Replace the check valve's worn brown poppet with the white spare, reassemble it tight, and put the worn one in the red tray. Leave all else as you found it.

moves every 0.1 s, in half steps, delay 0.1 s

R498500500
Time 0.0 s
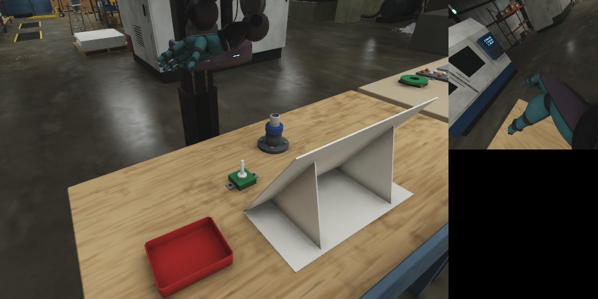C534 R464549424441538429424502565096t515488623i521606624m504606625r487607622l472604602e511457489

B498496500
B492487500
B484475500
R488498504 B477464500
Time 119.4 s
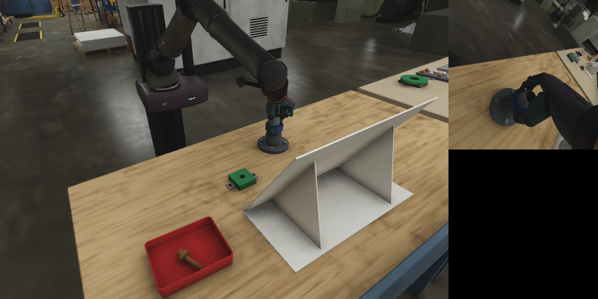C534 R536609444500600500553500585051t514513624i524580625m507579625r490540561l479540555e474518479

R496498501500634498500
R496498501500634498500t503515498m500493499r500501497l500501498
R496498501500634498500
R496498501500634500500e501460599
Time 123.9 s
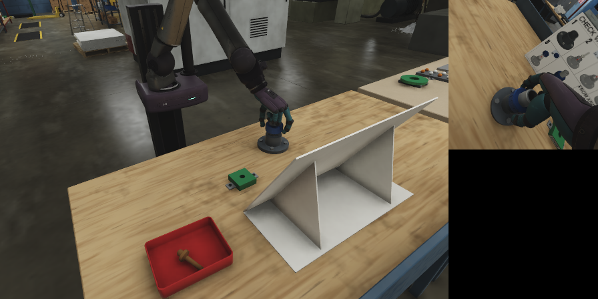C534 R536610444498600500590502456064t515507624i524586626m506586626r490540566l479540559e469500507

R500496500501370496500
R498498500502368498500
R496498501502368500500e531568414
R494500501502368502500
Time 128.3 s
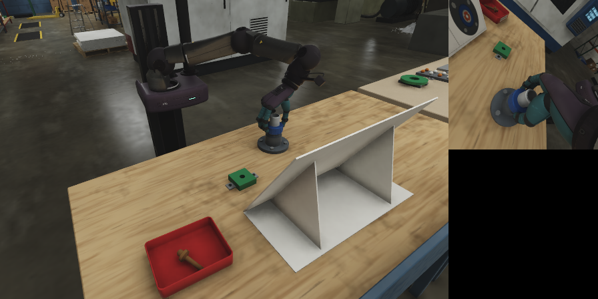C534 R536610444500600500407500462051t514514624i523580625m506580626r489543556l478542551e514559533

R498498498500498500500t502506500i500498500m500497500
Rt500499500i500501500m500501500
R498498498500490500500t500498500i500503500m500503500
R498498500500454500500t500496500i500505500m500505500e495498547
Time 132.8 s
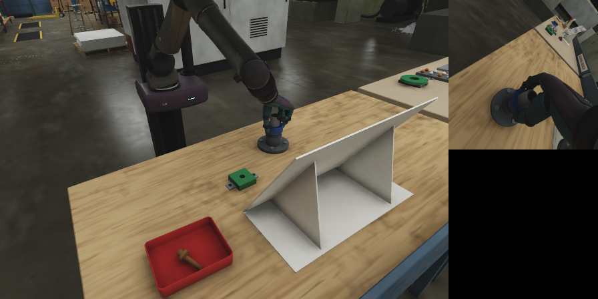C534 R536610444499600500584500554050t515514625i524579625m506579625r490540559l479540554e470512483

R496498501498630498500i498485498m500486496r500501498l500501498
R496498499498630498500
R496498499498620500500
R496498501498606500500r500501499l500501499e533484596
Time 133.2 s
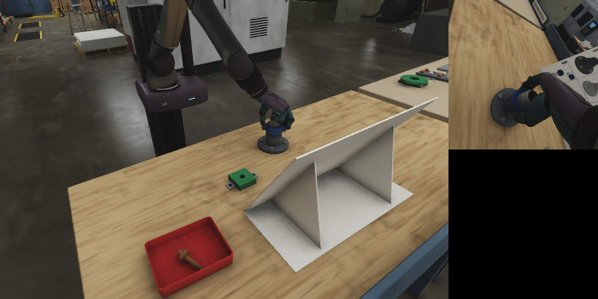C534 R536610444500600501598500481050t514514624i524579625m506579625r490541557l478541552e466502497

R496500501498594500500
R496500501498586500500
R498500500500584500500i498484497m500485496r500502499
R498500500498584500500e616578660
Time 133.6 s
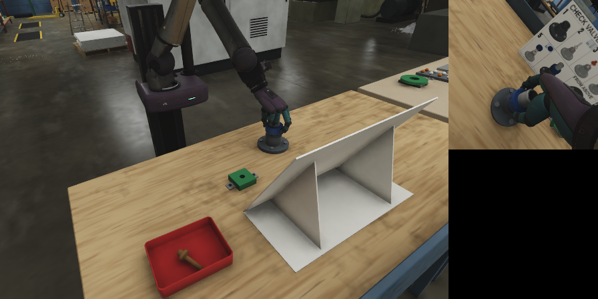C534 R536610444500600501573501432050t515514624i524579626m506579625r490542556l478542551e473501513

R498500500498580500500
R498498500498574500500
R498498500498568500500e589626617
R498498500498566502500
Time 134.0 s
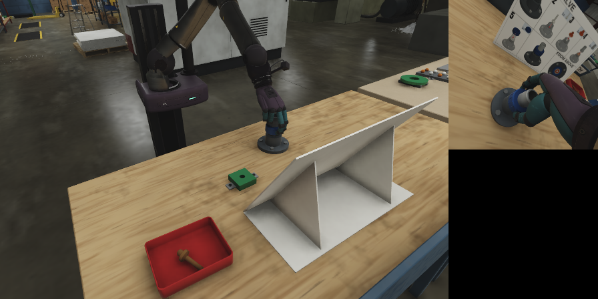C534 R536610444501600501535500406050t515514624i524579625m506579625r490543555l478542551e490514538

R498498500498566502500
R498498500498566502500
R496498501500566500500
R494498499500566500500t508530493
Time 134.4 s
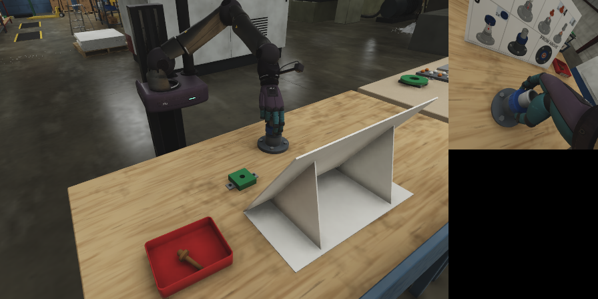C534 R536610444500600500498500400050t510514624i525578625m507580625r490543555l478542551e502535552

R494498499500556500500t510530493
hold
R494498501t513530493
hold
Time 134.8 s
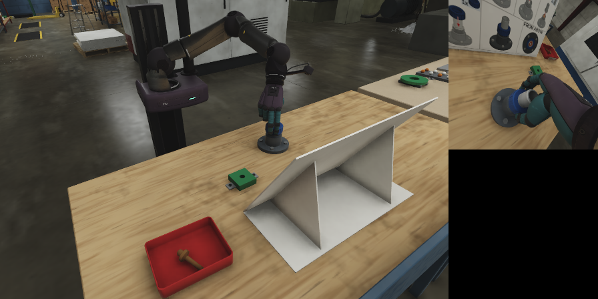C534 R536610444500600499471499404050t509514624i525578625m507579625r490543555l478542551e507546553

R496498501500504500500
Rt515531493m498485496
hold
R498498500500506500500
R498498500500520500500t516531493
R498498500500534500500
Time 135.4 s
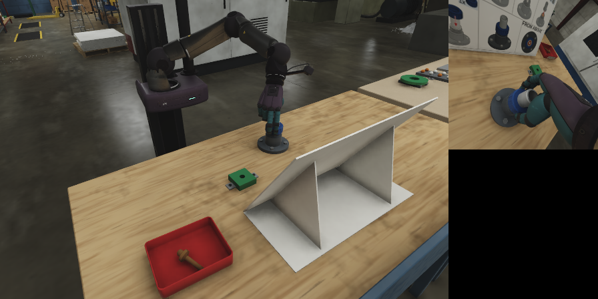C534 R536610444500600499470499405049t510514624i525578625m506579625r490543555l478542551e507547553

R500498500500532500500
Rt517531493i496484497m500487497
hold
Rt520532492m500488497
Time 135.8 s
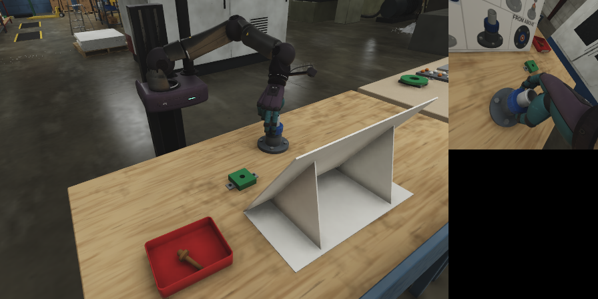C534 R535610444499600499457499410049t509514624i525578625m506577625r490543555l478542551e509550551

R502498500500506498500
hold
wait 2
R502498500502524500500e511522482
R502498500502540498500
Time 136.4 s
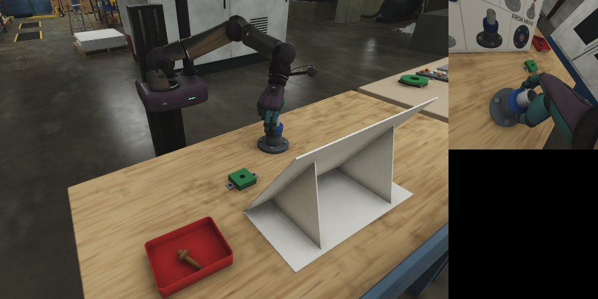C534 R535610444500600499456499410049t509514624i525578625m506577625r490543555l478542551e509550551

R502498498500538498500
R506498497500524498500
hold
hold
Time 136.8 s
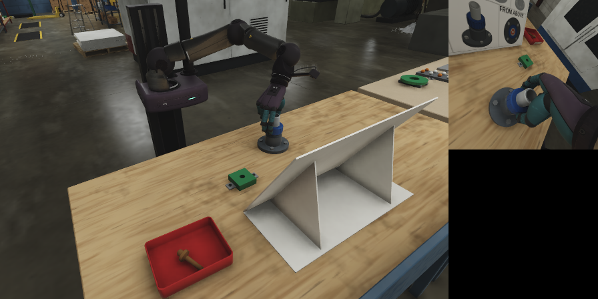C534 R535610445500600500442499418048t507515624i523578625m506577625r490543555l478542551e510554549

hold
Rt516524496i498487498m499491498
Rt506508500i499496500m500497500
Rt500499500i500501500m500501500
Rt501497500i500503500m500503500
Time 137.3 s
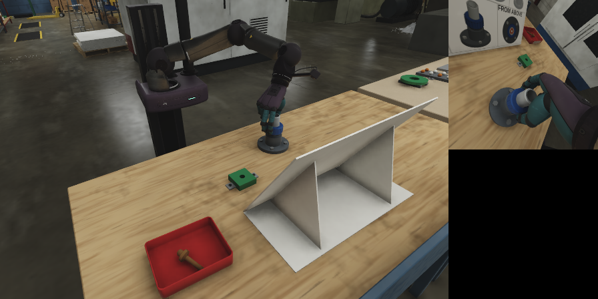C534 R535610444500600500441500419049t505514623i523579625m506577625r490543555l478542551e510554548

Rt502495500i500505500m500505500
Rt506493500i500508500m501507500r500498504l501499504
Rt508495501i500504500m501506500l500499503
Rt507499501i501500500m500502500r500498507l501498506
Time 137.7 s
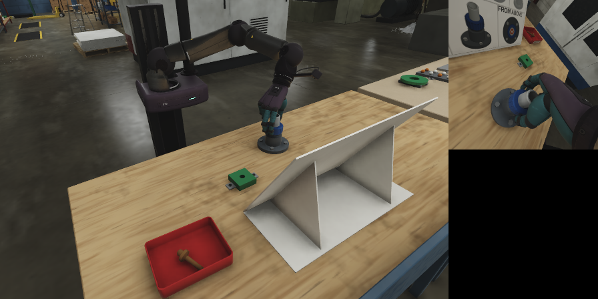C534 R536610444500600500440500420062t509508624i523586625m506584625r490542558l478541553e511554547

R496494503t504496501i500504500m500506500l500499503
R498476502t502485500i500516500m500517500r500500502
R496454501t501481499i500520499m500520500r500500502l500500502
R494432499
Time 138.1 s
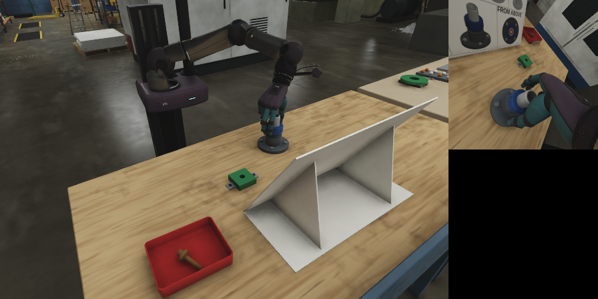C534 R536608444500600500440500420085t515497625i524597626m506596626r490541563l478540556e511554547

R489422498499496496500e488464502
R486430498498488488500r500500502l501500502
R479442497497478480500
R475452498496470474500
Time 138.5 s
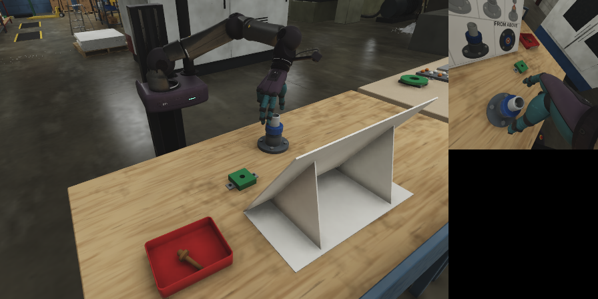C534 R535596443504600499443502418096t515488623i524606624m506606625r490541565l479539559e509547548

R471456496493468471500r500499501
R469458495493468471500
R468458493493468471500
R470462493494470473500
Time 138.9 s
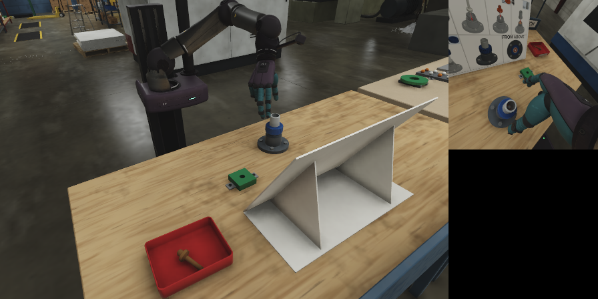C534 R531589443521598499460507408096t515488623i524606624m506606625r490540566l479539560e501535553

R473466494494474477500
R479474497497480480500
R486480498498486486500
R490488500499492492500
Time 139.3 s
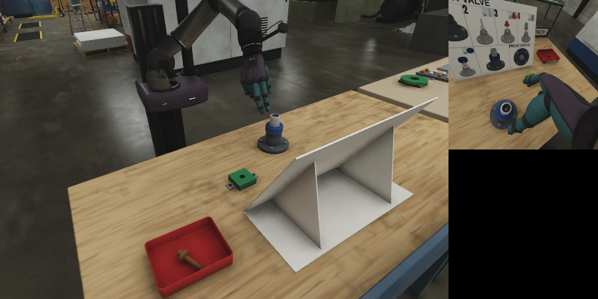C534 R528583442534594501476509403096t515488623i524606624m506606625r490540566l479539560e492521553

hold
hold
hold
hold
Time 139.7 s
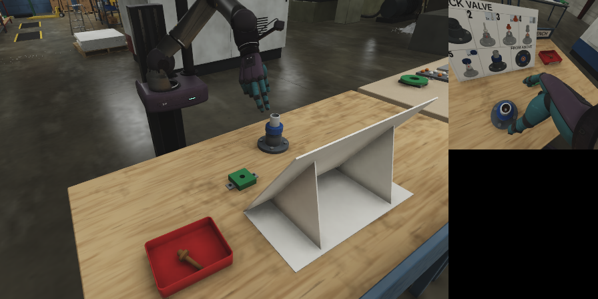C534 R527583441536593501478509403096t515488623i524606624m506606625r490540566l479539560e489517553

hold
hold
hold
hold
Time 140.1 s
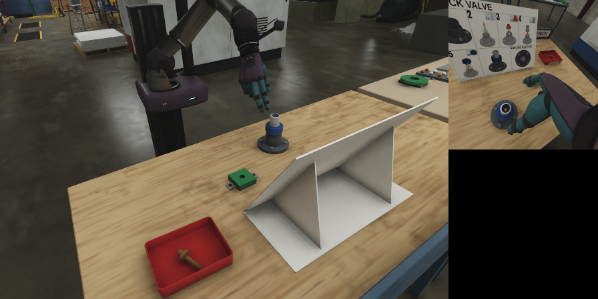C534 R527583441536593501478509403096t515488623i524606624m506606625r490540566l479539560e489517553

hold
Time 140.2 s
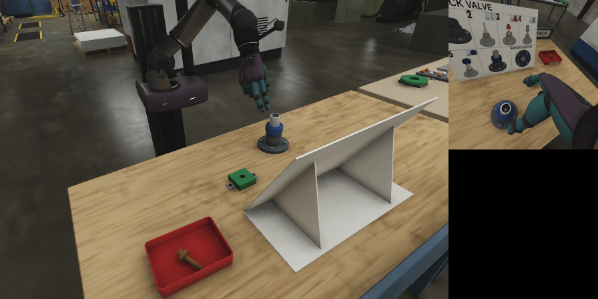C534 R527583441536593501478509403096t515488623i524606624m506606625r490540566l479539560e489517553

hold
hold
hold
hold
R498498500
done
